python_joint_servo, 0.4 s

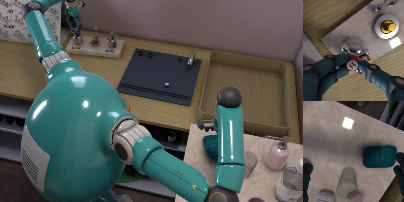R joints 10 94 42 127 -67 111 166, 303 -383 254, 0 1 -100, 50 87 0, 126, tips 0 -75 146, 12 74 147, -12 74 147. L joints 28 104 -23 62 -70 82 -110, 378 698 132, 0 -1 -100, 8 -100 1, 14, tips 0 16 145, 12 -15 146, -12 -14 147. Torso joints 425. Base. Camera -314 -738 1187, 45 51 -73, 76 -65 1
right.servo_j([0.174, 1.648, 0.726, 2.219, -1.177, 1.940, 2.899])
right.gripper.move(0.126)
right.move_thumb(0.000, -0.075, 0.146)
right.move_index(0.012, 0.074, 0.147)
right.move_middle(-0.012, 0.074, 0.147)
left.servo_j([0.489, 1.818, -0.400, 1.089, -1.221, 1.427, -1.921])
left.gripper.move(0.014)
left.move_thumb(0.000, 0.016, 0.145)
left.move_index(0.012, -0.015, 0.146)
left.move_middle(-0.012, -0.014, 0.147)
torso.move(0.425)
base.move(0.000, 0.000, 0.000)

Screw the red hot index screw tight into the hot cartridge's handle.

right.servo_j([0.175, 1.650, 0.726, 2.219, -1.175, 1.939, 2.901])
left.servo_j([0.461, 1.809, -0.366, 1.082, -1.233, 1.434, -2.703])
left.gripper.move(0.000)
left.move_thumb(0.000, 0.004, 0.141)
left.move_index(0.012, -0.006, 0.142)
left.move_middle(-0.012, -0.005, 0.144)
